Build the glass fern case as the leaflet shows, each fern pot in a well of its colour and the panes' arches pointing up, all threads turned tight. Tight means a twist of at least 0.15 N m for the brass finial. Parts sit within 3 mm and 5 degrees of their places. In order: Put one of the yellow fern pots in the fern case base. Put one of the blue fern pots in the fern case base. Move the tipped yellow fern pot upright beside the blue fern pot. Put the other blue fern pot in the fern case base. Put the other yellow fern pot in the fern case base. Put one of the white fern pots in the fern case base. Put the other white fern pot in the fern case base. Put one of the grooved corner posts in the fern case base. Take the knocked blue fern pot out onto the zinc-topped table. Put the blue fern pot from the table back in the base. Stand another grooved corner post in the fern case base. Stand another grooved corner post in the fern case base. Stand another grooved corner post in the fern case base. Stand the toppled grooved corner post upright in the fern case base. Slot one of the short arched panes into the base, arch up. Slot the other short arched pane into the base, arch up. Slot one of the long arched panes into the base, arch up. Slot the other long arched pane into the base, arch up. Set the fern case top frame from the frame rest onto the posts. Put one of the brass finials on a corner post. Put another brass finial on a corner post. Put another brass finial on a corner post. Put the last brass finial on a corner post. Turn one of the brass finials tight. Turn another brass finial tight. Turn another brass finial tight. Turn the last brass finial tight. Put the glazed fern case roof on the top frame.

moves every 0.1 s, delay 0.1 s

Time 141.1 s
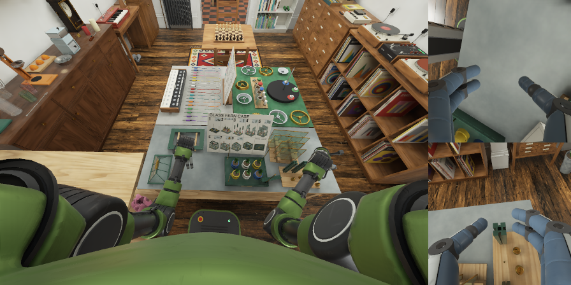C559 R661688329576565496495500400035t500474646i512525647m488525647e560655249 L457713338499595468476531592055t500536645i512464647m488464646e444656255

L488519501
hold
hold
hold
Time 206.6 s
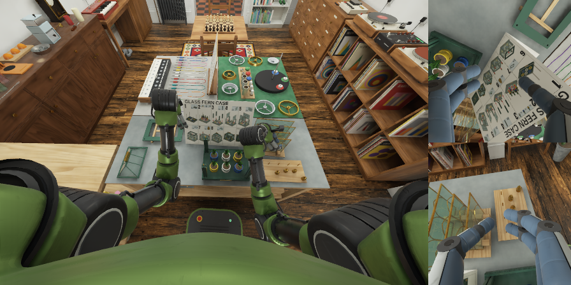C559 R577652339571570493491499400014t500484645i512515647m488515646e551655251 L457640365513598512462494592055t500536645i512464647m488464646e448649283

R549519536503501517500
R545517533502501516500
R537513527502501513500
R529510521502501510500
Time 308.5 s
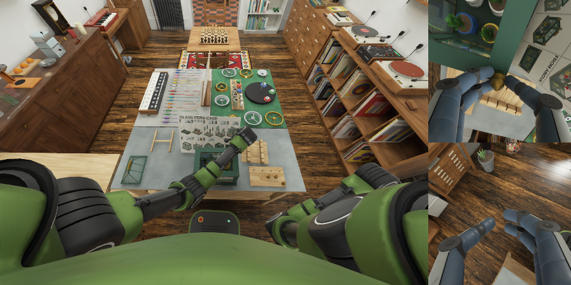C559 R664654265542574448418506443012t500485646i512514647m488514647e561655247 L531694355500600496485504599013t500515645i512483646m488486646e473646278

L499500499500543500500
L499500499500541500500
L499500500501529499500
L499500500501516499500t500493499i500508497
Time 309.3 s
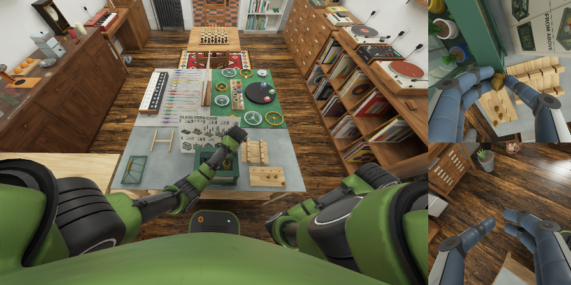C559 R664654265542574448418506443012t500485646i512514647m488514647e561655247 L531694355499600498548503588013t500514646i512483646m488485646e467648276

R496503502500498501500t500492500i500508500m500508500 Lt500497499i500505498m500503499
R490509507501494504500t500489500i500511500m500511500 L498499499t500501500i500501500m500501500
R482519514502489507500t500490500 Lt500502500i500499500m500499500
R474529521503483510500 L498500499t500503500i500497500m500497500
R468537527504479513500 Lt500504500i500496500m500496500
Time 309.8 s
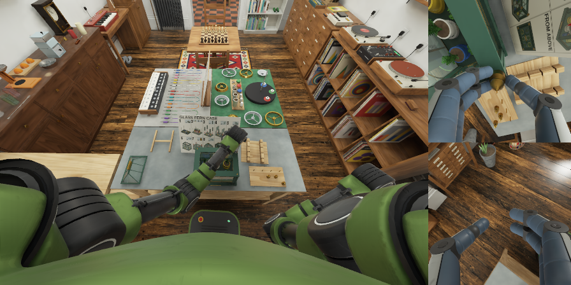C559 R661658268542577452422503437031t500475646i512523647m488523647e559656246 L531693355499600498547503588016t500516646i512482646m488484647e467648276

R464542530505476515500 Lt500508500i500493500m500493500
R462544532505475516500 L499494499i500496500
R461546533505474516500 L499486499i500499500m500496500
R462546533505474517500 L497474497499499500500m500499500
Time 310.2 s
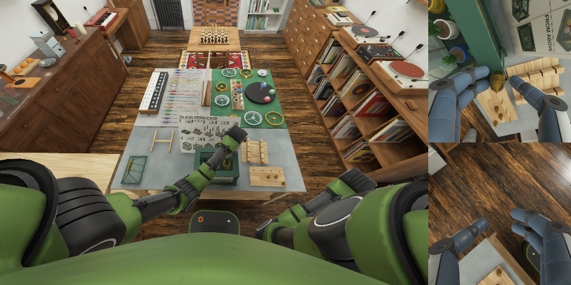C559 R651670277540585465439495421034t500474646i512525647m488525647e551656241 L531694355499600497547503588028t500523646i512477646m488478647e467648276

R462546533505474517500 L491463494499498500500
R462547533505474517500 L479460487498494500500
R462547534505475516500 L462464478497489500500
R462547533505475516500 L449474469495485499500
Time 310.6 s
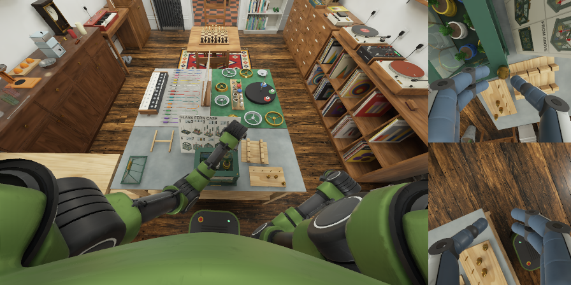C559 R637688290530593481471490405034t500474646i512525647m488525647e546656237 L527682352499600496544504590030t500525646i512477646m488477647e467648276

R463547533506475517500 L440482464494483499500
R464548532506475517500 L437488462493482499500
R465549532505475516500 L437491461493481500500
R467549531505476515500 L437494461493481500500
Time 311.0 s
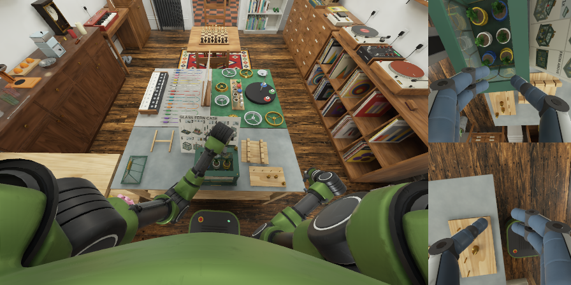C559 R625704302516599493500493400034t500474646i512525647m488525647e546656237 L509676341502599490526509596030t500525646i512477646m488477647e458653267

R470548529504478514500 L437496461493481500500
R476543522504483511500 L436497461493481500500
R484537513503490507500 L436498461493481500500
R492527506502495503500 L436499460493481500500
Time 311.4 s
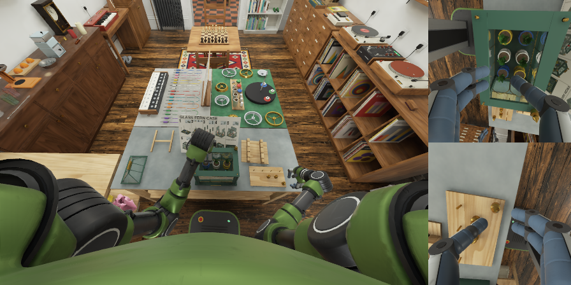C559 R616718311503600499523498403034t500474646i512525647m488525647e551656240 L491674330506599485507515599030t500525646i512477646m488477647e447655255

R497515501 L436499460493481500500
L438499461494481500500
L441500463494482500500
L448501467495484501500
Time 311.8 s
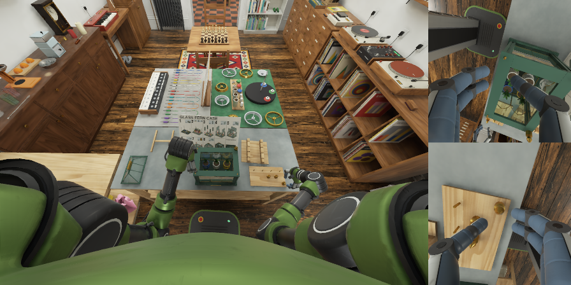C559 R614725313500600500527500404034t500474646i512525647m488525647e553656242 L468674316511597479484523596030t500525646i512477646m488477647e440656241

L458501474495488501500
L471501482497492501500
L484500490498495500500
hold
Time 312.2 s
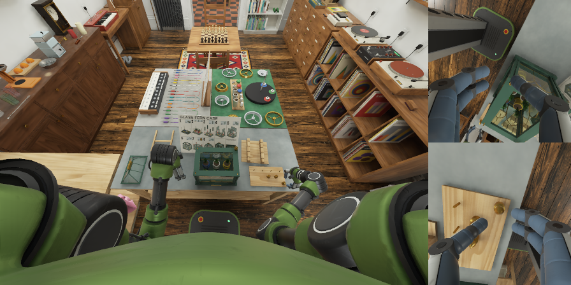C559 R614725313500600500527500404034t500474646i512525647m488525647e553656242 L456674309514596476472527592030t500525646i512477646m488477647e440654230

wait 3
R499499499
hold
hold
L500501499
hold
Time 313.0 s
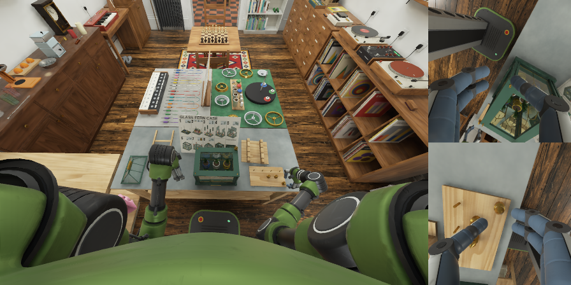C559 R614725313500600500527500404034t500474646i512525647m488525647e552656242 L454674307515596476470528591030t500525646i512477646m488477647e440654229

hold
hold
R500508500500500501500 L499499498
R500517501
R500528501
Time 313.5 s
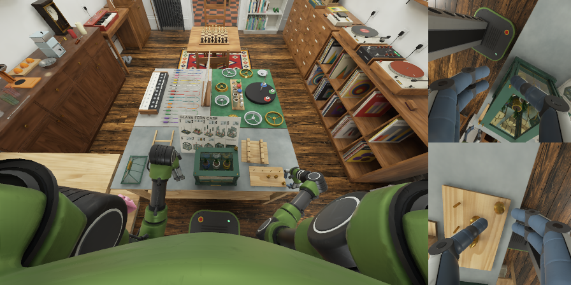C559 R614725313500600500527500404034t500474646i512525647m488525647e553656242 L454674308515596476470528591030t500525646i512477646m488477647e440654228

R500532501
R499531500
R499524499
R499515499
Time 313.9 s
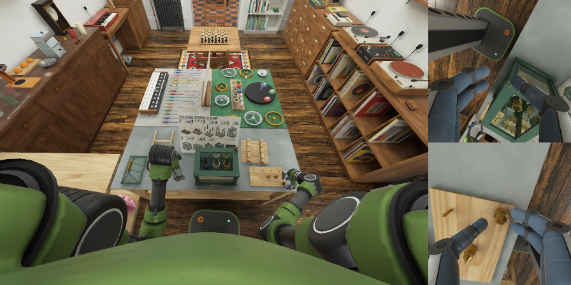C559 R614736313499600500527500404034t500474646i512525647m488525647e555656244 L454674307515596476470528591030t500525646i512477646m488477647e440654228

hold
L499500499
hold
hold
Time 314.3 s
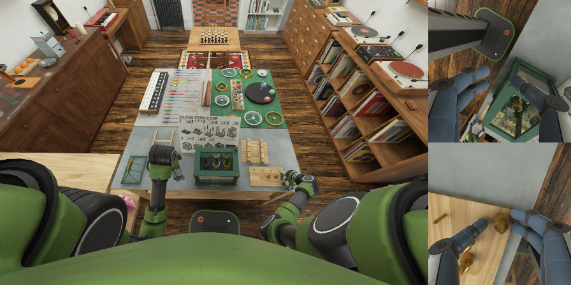C559 R614739313500600500527500404034t500474646i512525647m488525647e556656245 L454674307515596476470528591030t500525646i512477646m488477647e440654228

hold
R500499499t500504500i500496500m500495500
R500498499t500505500i500495500
Rt500505500i500495500m500495500
Rt500505500i500495500m500495500
Rt500505500i500495500m500495500
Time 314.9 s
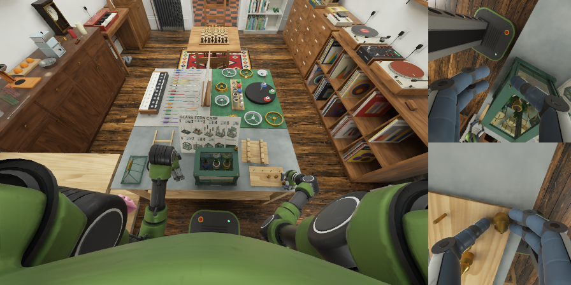C559 R614739313499600500527500404025t500478646i512521647m488520647e556656244 L454674307515596476470528591030t500525646i512477646m488477647e440654228

Rt500505500i500495500m500495500
Rt500505500i500495500m500495500
Rt500503500i500495500m500497500
Rt500502499i500499499m500498499
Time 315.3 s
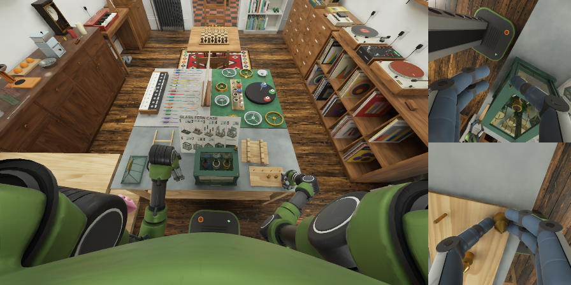C559 R614739313499600500527500404016t500483646i512516647m488516647e556656244 L454674307515596476470528591030t500525646i512477646m488477647e440654228

Rt500505498i500497498m500496498
Rt500508496i500495497m500494497
Rt500509496i500493497m500493497
R500499499i500494498
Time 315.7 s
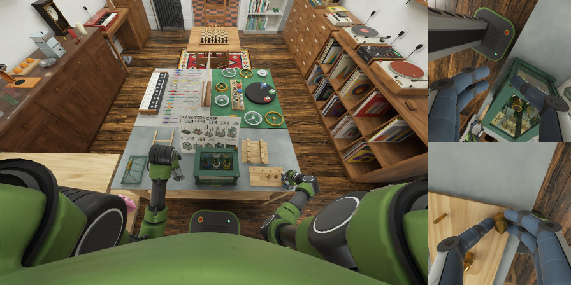C559 R614739313499600500527500404014t500484645i512515646m488515647e556656244 L454674307515596476470528591030t500525646i512477646m488477647e440654228

Rm500493498
Rt500504499i500496499m500495499
R500499499
hold
